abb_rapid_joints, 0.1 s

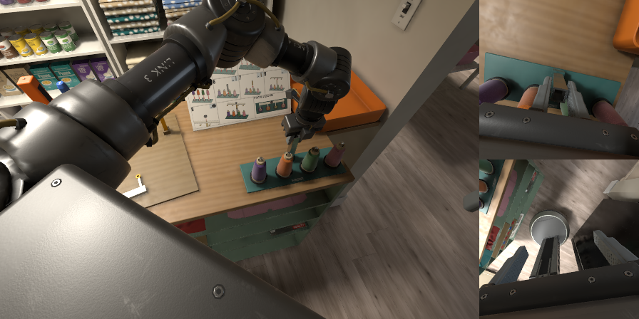R joints 142 36 -106 134 -70 41 -171, 362 -222 1269, 0 0 -100, 0 -100 0, 110. L joints 97 2 -123 73 -66 5 25, 616 114 974, 15 14 -98, 68 -73 0, 25. Torso joints 838. Base. Head 29 54. Camera 114 36 1524, 51 29 -81, 49 -87 0
T_ROB_R: MoveAbsJ [142.5,36.0,-106.4,134.3,-70.5,40.5,-170.7], vmax, fine, tool0;
T_ROB_R: g_MoveTo 110.0;
T_ROB_L: MoveAbsJ [97.0,2.0,-122.6,72.6,-65.9,5.1,24.5], vmax, fine, tool0;
T_ROB_L: g_MoveTo 25.3;
Set_torso [838.1];
Set_base [0.0,0.0,0.0];
Set_head [29.3,54.2];

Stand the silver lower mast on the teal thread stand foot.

T_ROB_R: MoveAbsJ [142.5,36.0,-106.4,134.4,-70.5,40.5,-170.6], vmax, fine, tool0;
T_ROB_L: MoveAbsJ [97.0,2.0,-122.6,72.7,-65.9,5.1,24.6], vmax, fine, tool0;
T_ROB_L: g_MoveTo 32.8;
Set_base [0.1,0.0,0.0];
